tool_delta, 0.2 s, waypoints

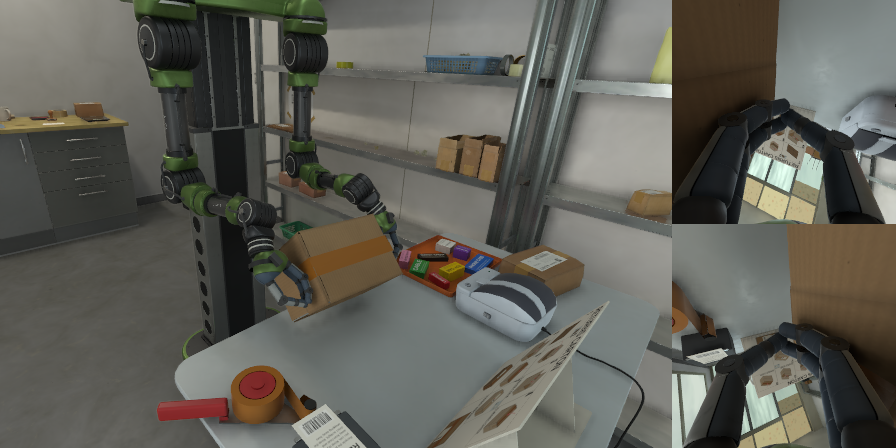R -56 512 746, 71 67 -21, 50 -27 82, 0, tips 0 -5 144, 12 3 146, -12 3 145. L 180 512 970, 18 68 -72, 85 26 46, 0, tips 0 5 144, 12 -3 145, -12 -3 146. Base. Camera 666, 1 39 92, 100 -4 0

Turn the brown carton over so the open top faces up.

R519500510501525509500t500502500i500499499m500503501 L519502509499526489500t500499500i500497501m500498500 B500500500
